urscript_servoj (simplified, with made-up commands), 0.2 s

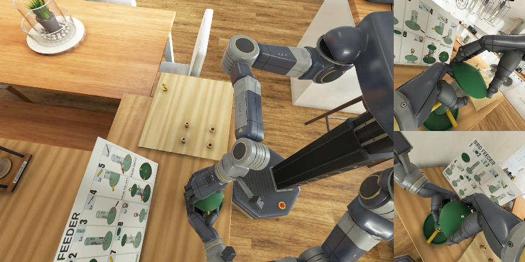R joints -3 98 -92 78 68 -73 72, 504 138 192, -6 6 -100, 97 25 -4, 94, tips 14 -10 124, 20 102 125, 3 95 125, -13 93 122, -27 93 108. L joints 54 43 -56 74 107 -78 2, 503 139 146, -37 -87 -34, -92 39 0, 51, tips 15 -14 124, 23 -80 125, 6 -80 125, -10 -44 56, -22 -42 50. Torso joints 574. Base. Camera 560 207 829, -7 -42 -91, -99 10 3
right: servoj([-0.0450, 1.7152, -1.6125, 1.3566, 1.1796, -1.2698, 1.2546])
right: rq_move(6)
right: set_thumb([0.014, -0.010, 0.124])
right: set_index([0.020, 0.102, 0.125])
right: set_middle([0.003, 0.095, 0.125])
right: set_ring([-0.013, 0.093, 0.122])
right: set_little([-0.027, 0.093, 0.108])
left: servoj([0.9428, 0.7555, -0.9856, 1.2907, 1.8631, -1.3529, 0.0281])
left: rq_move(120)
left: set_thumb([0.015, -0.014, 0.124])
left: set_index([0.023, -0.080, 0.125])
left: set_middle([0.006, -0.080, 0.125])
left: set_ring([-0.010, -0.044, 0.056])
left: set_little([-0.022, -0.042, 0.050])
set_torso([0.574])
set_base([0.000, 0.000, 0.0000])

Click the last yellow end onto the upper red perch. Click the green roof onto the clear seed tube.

right: servoj([-0.0452, 1.6691, -1.6339, 1.3435, 1.1703, -1.2432, 1.2525])
right: rq_move(47)
right: set_thumb([0.016, 0.034, 0.126])
right: set_index([0.020, 0.079, 0.128])
right: set_middle([0.004, 0.084, 0.125])
right: set_ring([-0.012, 0.090, 0.122])
right: set_little([-0.027, 0.096, 0.107])
left: servoj([0.9358, 0.7633, -0.9832, 1.2856, 1.8661, -1.3535, 0.0221])
left: rq_move(159)
left: set_thumb([0.016, -0.025, 0.123])
left: set_index([0.024, -0.073, 0.125])
left: set_middle([0.006, -0.073, 0.124])
left: set_ring([-0.010, -0.043, 0.056])
left: set_little([-0.021, -0.042, 0.051])
set_torso([0.573])
set_base([0.000, 0.000, 0.0002])
